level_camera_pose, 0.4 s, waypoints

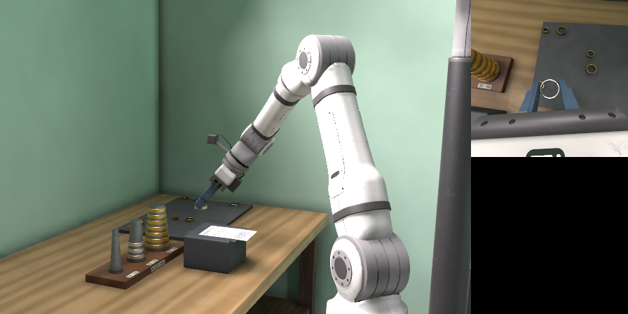R -82 368 1467, -63 77 10, 15 0 99, 32. Base. Camera 465, 0 17 99, 100 -2 0
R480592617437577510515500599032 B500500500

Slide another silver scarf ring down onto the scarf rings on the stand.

R472575604439579509516500599025
